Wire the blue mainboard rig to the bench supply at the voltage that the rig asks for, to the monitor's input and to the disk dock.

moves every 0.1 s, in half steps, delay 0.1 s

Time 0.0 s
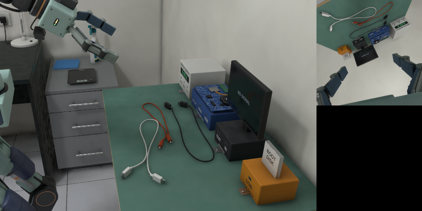C528 R474562451581555521485484598138e341487459

hold
B500498500
B500492500
B499484500
B499477500
B499472500
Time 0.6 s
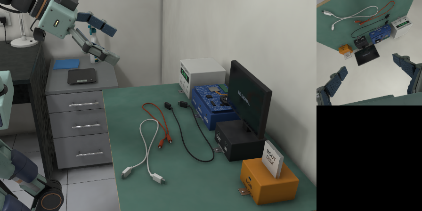C528 R475562445581554521485484598138e342487453

B499469500
B499468500
B499470500
B499475501
B499481501
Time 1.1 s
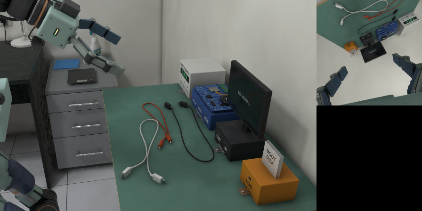C528 R480562431581555521485483598138e346487440

B500489500
B500496499
hold
hold
hold
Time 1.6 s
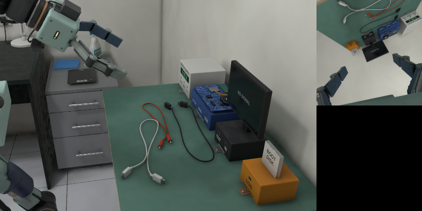C528 R481562427581555521485484598138e347487434

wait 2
R500500500498498501500
R504498503495496498500
R508496503490492498500
R511494504483488497500e513494509
R514492506479484497500e518492513
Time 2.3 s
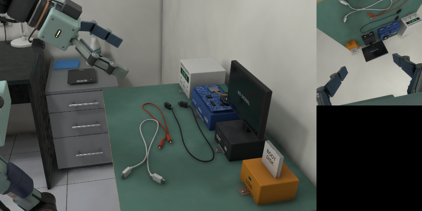C528 R482561427581555522481490598138e349486435

R516490510474480497500e520492513
R520488513469476495500e524492513
R523488515463470494500e527490513
R528488520461466493500e532490515
R530488521456464493500e535492516
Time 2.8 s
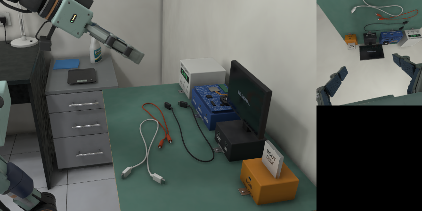C528 R487558430578558523459519589138e356484439

R533490526452458493500e538492519
R533492530449454492500e544490521
R535494534449450492500e546492522
R537496538446446491500e549494522
R539500543444442490500e552496523
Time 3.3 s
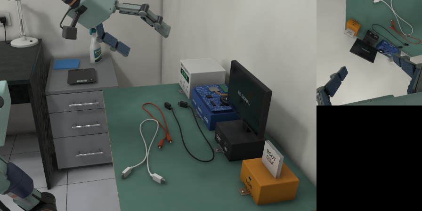C528 R495556438572564526434554552138e366482443

R539502547442436491500e555496524
R539508552442432491500
R539512556442430491500
R538518559444426490500
R535522561445422489500
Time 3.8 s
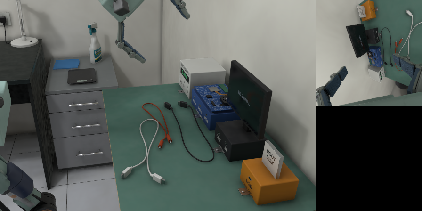C528 R506558451561574529431567472138e382481450

R535526561448420490500e563512522
R531530563450418489500
R529536562453416490500
R526540565455412491500
R525542564460412491500
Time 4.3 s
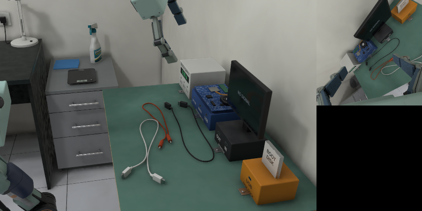C528 R516566470543585530496536407138e403486459

R522544563464412491500
R517546561467412492500
R513546558471412492500
R512546556476414492500
R511548553478416491500
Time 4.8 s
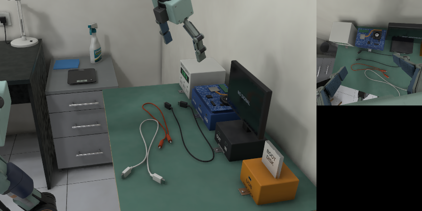C528 R521579487524592530572504430138e421495464

R507548550482418491500
R503546546486420494500
R503544541488422495500
R504542538491428496500e543538514
R502540535495432494500e538536514
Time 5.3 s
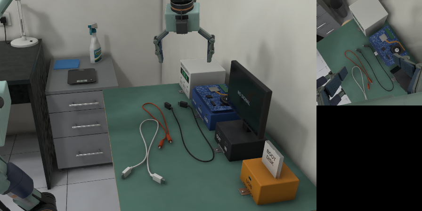C528 R522592500508596527600492500138e434506467

R499540534497434495500
R500536527498440496500
R499534525500444496500
R498530523501450497500
R498526519501454497500
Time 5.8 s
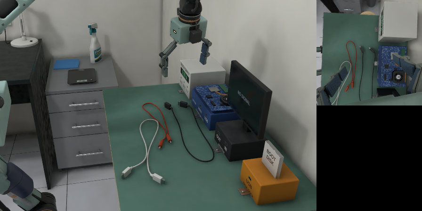C528 R522601507497597526585489552138e442514468

R499524516503460496500
R497522513503464496500
R499518512504470498500
R500516509504476498500
R499512507502480499500
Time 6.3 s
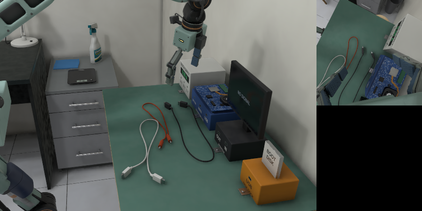C528 R522608512489596525557485581138e448522469

R498508505502486499500
R500506504502492499500
hold
R500500500500498500500
hold
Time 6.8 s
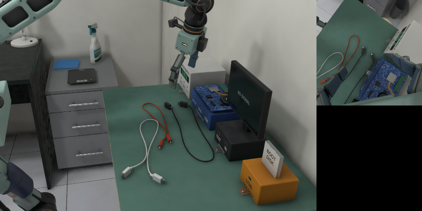C528 R522609513488596525549484586138e449524469

hold
R498500501500500500460
R498500501500500500460
R500500500500500500460
R500500500500500500460
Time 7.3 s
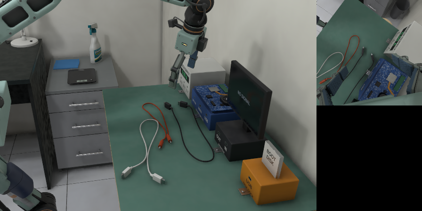C528 R522609513487596525548484586130e449524469

R500500500500500500460
R500500500500500500460
R500500500500500500460
R500500500500500500460
R500500500500500500460
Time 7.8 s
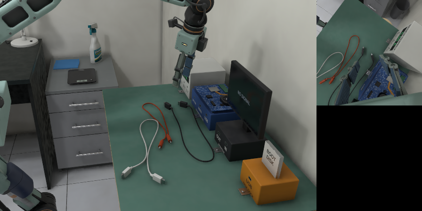C528 R522609513487596525548484586053e449524469

R500500500500500500471
hold
hold
R500502500
R501506502
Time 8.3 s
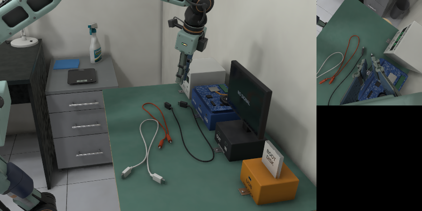C528 R522609513487596525548484586017e449524469

R502514504
R504524507
R507532510
R508536512500502500500
R506538513
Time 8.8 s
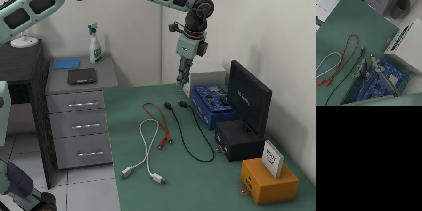C528 R523615515487596525549484586017e451528470

R506540513
R508540512
R508534512
R504526509
R503516505
